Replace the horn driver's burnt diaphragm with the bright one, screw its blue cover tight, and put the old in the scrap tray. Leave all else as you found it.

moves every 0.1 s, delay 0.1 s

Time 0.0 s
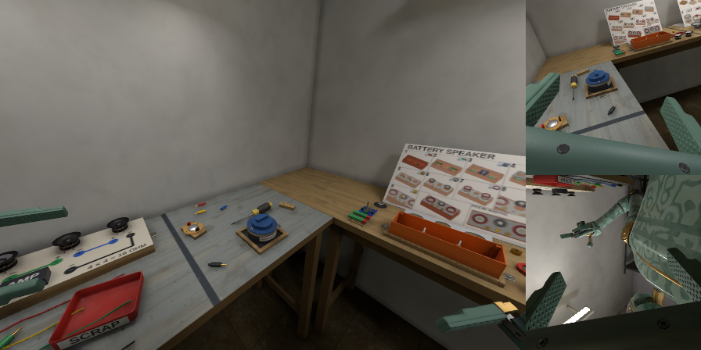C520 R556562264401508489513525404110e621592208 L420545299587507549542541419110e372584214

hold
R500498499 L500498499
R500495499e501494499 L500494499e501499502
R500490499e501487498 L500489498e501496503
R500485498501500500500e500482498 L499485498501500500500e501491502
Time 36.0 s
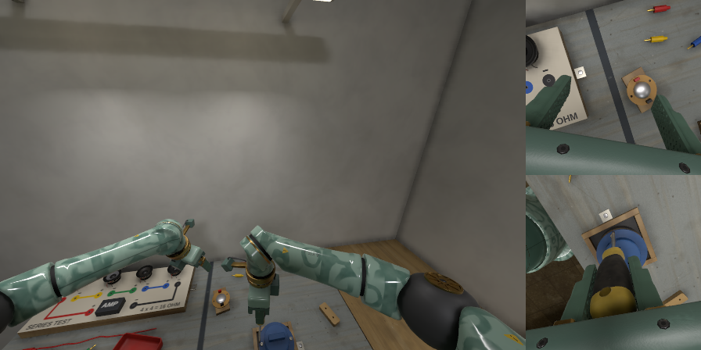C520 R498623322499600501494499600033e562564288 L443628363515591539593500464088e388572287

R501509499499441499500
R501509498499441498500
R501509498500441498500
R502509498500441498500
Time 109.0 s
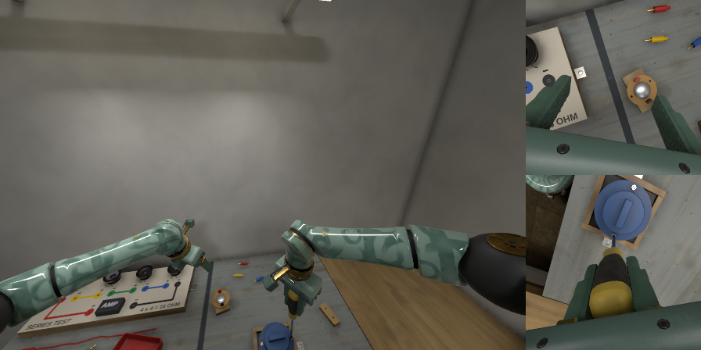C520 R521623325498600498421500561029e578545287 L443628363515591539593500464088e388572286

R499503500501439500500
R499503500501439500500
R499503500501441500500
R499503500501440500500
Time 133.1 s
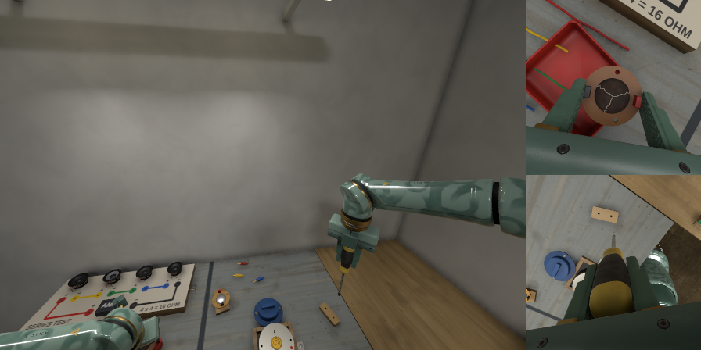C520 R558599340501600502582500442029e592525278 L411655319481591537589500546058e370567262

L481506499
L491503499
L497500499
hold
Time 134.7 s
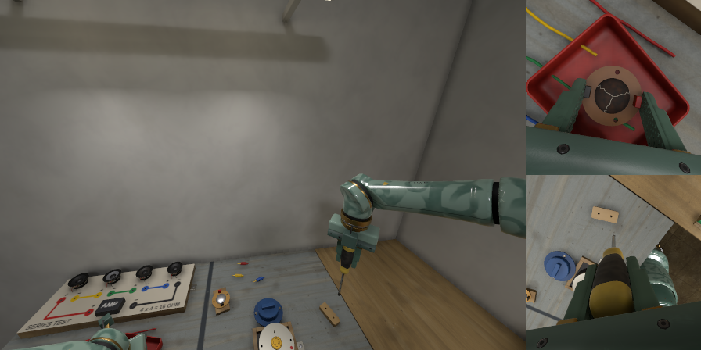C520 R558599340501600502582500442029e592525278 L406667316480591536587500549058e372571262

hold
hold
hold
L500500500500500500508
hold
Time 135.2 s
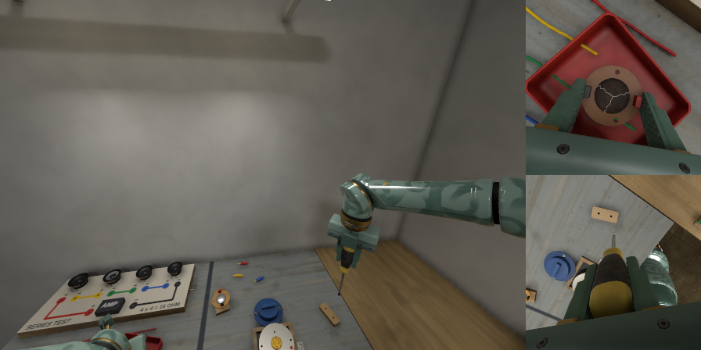C520 R558599340501600502582500442029e592525278 L406667316480591536587500549061e372571262

hold
hold
L500497499
L500494499
L501488501
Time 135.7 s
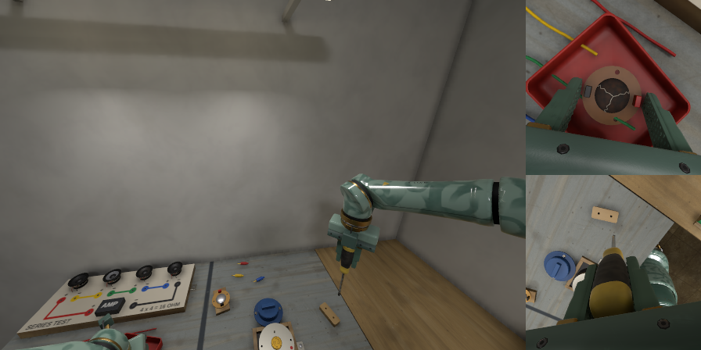C520 R558599340501600502582500442029e592525278 L406666316480591536587500549066e371571262

L504482502500498499500
L509478507499493497500
L516476513499486495500
L525478521498479493500
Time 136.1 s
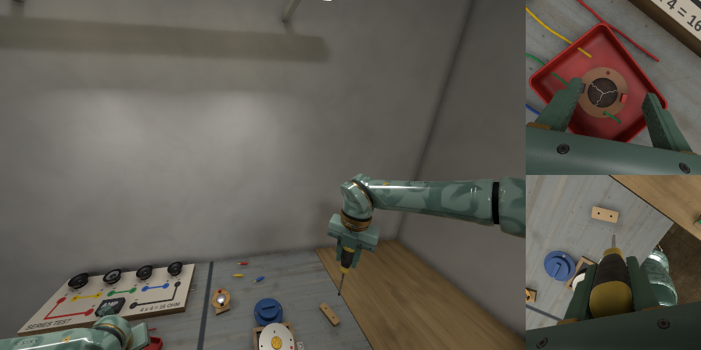C520 R558599340501600502582500442029e592525279 L409659318480592534583498555066e371568262

L534482528497473491500
L539487531497469491500
L541489533497466492500
L543492534497465493500
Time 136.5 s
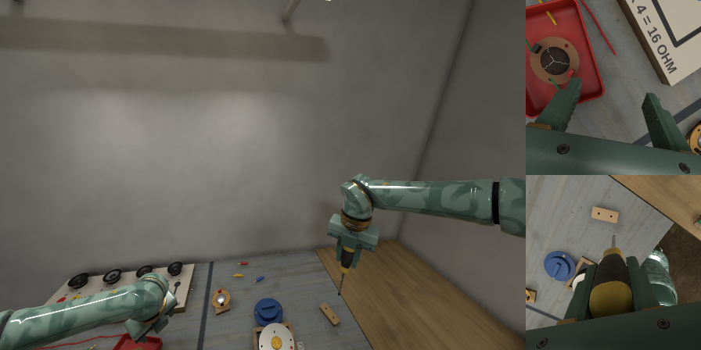C520 R558599340502600502582500442029e592525278 L426651332480596519547493588066e384579277

L543495534497465494500
L543498535497465496513
L543500535498465497500
L541503533498467498500
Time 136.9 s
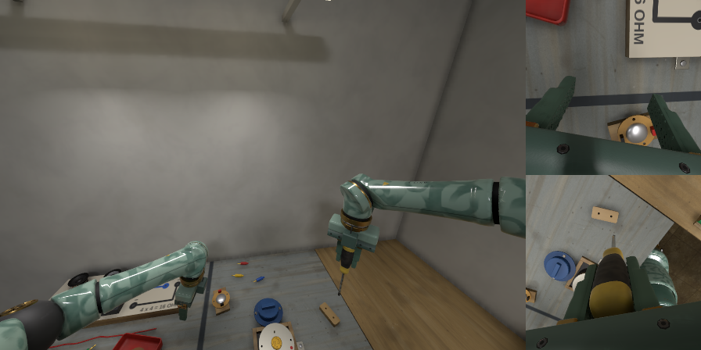C520 R558599340502600502582500442029e592525278 L442650346480598504502496600079e400584290

L535504529498471499500
L527504521499477500500
L518503513500485501500
L509503508500491501500
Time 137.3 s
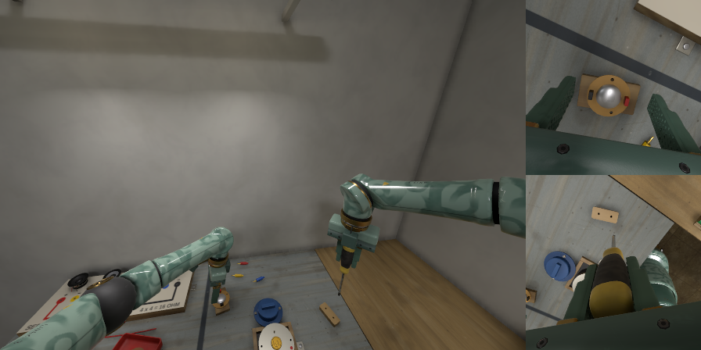C520 R558599340501600502582500442029e592525278 L458652357481598492461500592079e429584302

hold
L500500501
hold
hold
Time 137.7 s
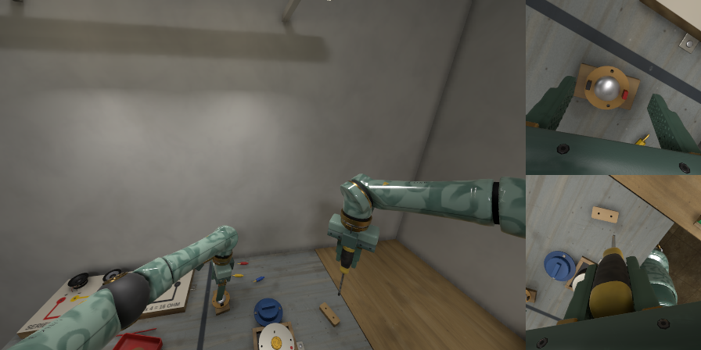C520 R558599340501600502582500442029e592525278 L459652359481598491458500591079e432583303

L501503499500501500497
L503506500500503500500
L504511500501504500497
L505516500501504499497
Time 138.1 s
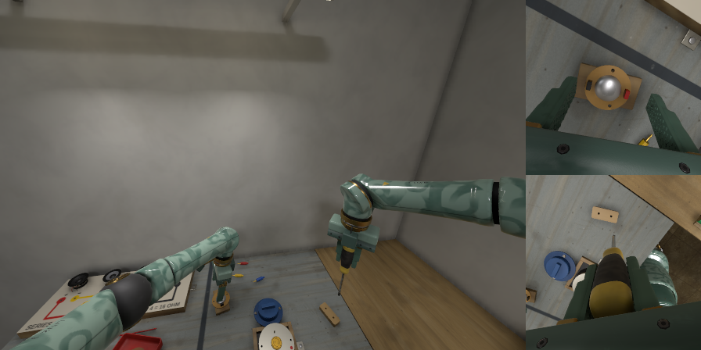C520 R558599340501600502582500442029e592525278 L459654359481598492461500592075e433584303

L504519500500503499497
L503520500500502500497
L502517499500502500497
L500513499501501500497
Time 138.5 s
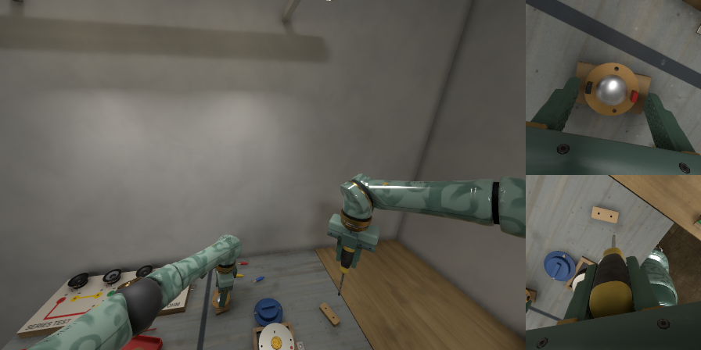C520 R558599340501600502582500442029e592525278 L461663359481598492465500594069e439586302

L499508500
L500504500500500500500
hold
L501500500
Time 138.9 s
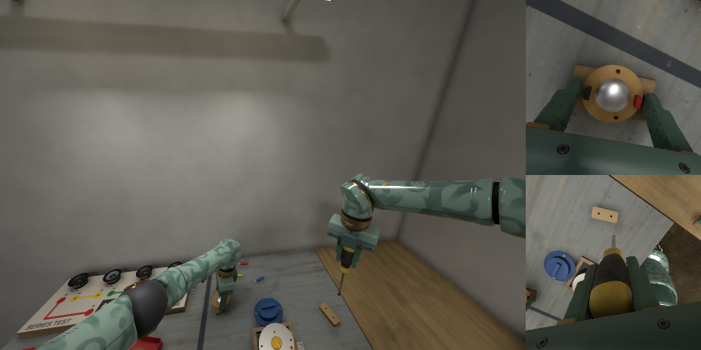C520 R558599340501600502582500442029e592525278 L461666359481598493465500594067e441586302

hold
L499499499500500500497
hold
L500500500500500500497
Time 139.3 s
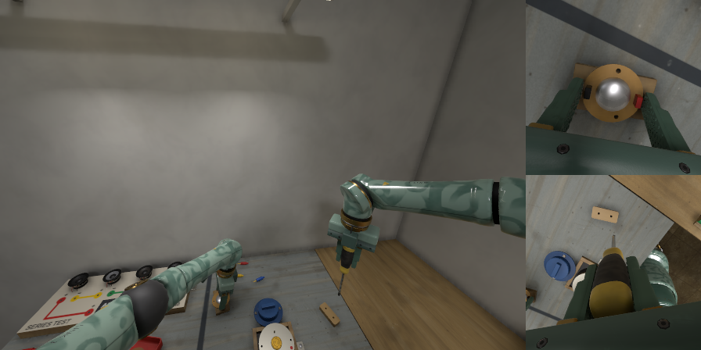C520 R558599340501600502582500442029e592525278 L461666359481598493465500594064e441586302

hold
L500499500500500500497
hold
L500499499500500500497
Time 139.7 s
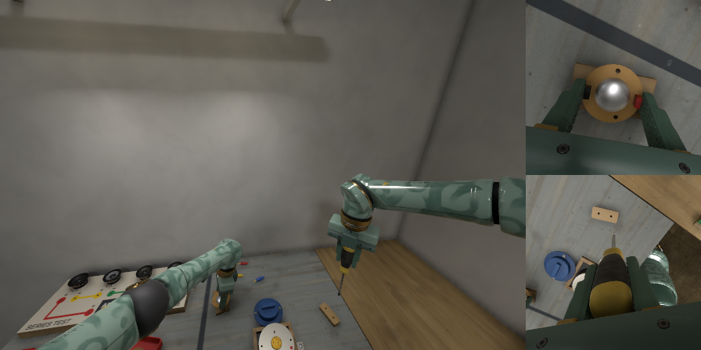C520 R558599340501600502582500442029e592525278 L461666359481598493465500594059e442586302

hold
hold
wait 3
L500497500
L500492499
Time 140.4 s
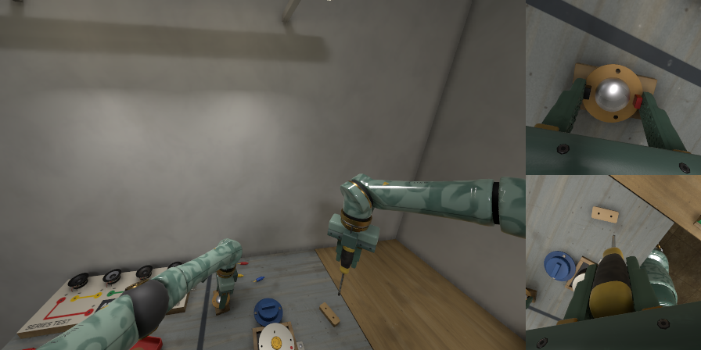C520 R558599340501600502582500442029e592525278 L461665359481598493465500594058e441586302

L502487498501502500500
L506483495500507500500
L513480490500514500500e482499500
L520479485500522500500e482499499
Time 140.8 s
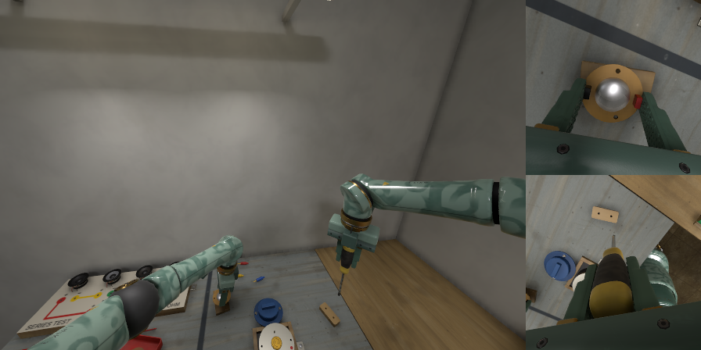C520 R558599340501600502582500442029e592525278 L464658357480598496476499597058e434586301

L528482478499531501500e487502498
L535485473499537501500
L539488471499539501500
L540490471499540500500
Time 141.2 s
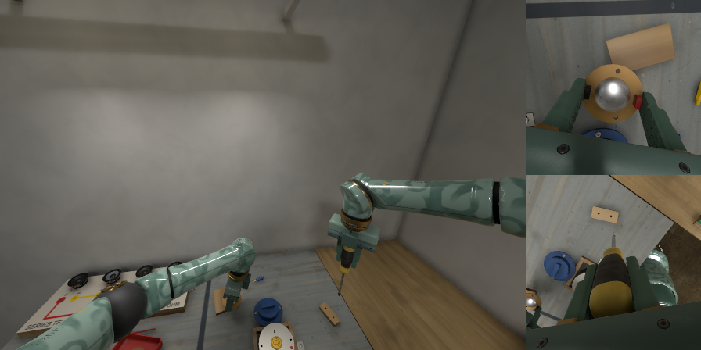C520 R558599340501600502582500442029e592525278 L478651346480598506527499596058e430587300

L540492471499541500500
L541494471500541501500
L541498470500540501500
L540500470499539501500
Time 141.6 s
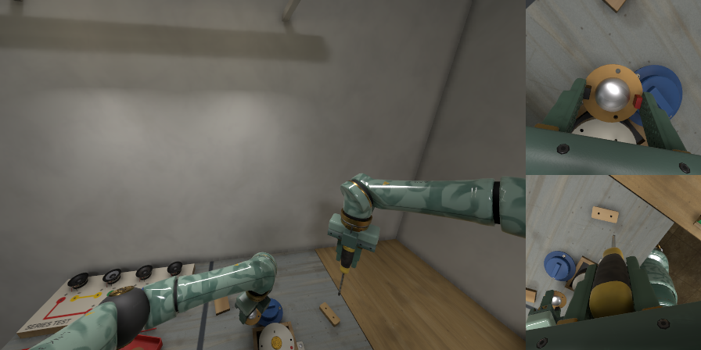C520 R558599340501600502582500442029e592525278 L493649335486598516573500568058e433589300

L536503473499535500500
L531507477499530500500
L523509483500522500500
L514508489500514500500
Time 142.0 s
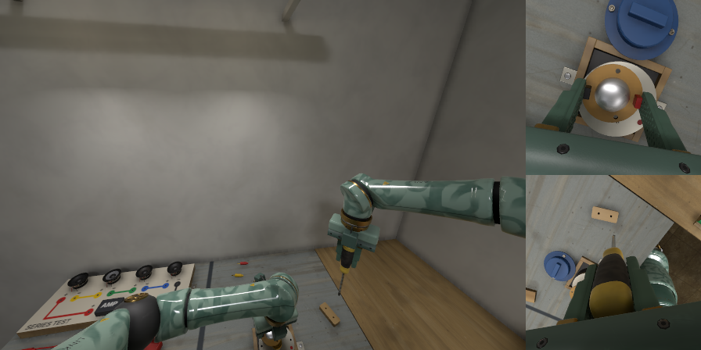C520 R558599340501600502582500442029e592525278 L509651323495598521597500522058e440592298

L507507494500507500500
L501505498
hold
hold
